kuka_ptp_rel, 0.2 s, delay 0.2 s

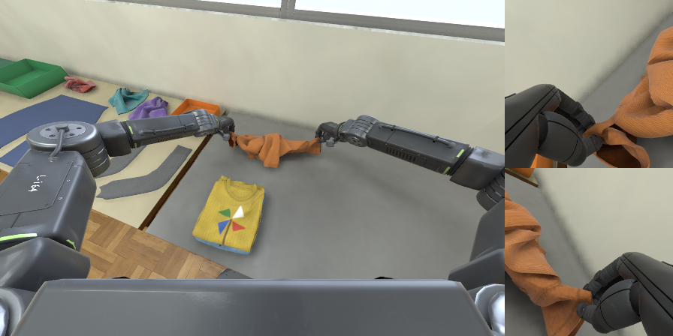R joints 77 59 -95 95 51 -33 42, 608 -269 897, 17 4 -99, 95 26 17, 0, tips 13 37 102, 18 47 105, 3 46 105, -11 42 102, -24 43 91. L joints 81 32 -104 79 47 -29 51, 661 95 883, 19 -9 -98, -89 41 -21, 0, tips 14 -37 102, 17 -50 106, 4 -48 105, -11 -43 102, -23 -46 92. Torso joints 725. Base. Head 0 54. Camera 127 0 1385, 58 0 -82, 0 -100 0

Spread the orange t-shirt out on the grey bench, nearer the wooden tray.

R: PTP_REL {A1 0.00, A2 -0.11, A3 -0.02, A4 -0.14, A5 0.06, A6 0.00, A7 -0.05}
L: PTP_REL {A1 0.27, A2 -0.25, A3 -0.34, A4 -0.46, A5 0.87, A6 0.02, A7 -0.63}
SET_base({forward -13.7, left -26.5, turn_left 0.06})
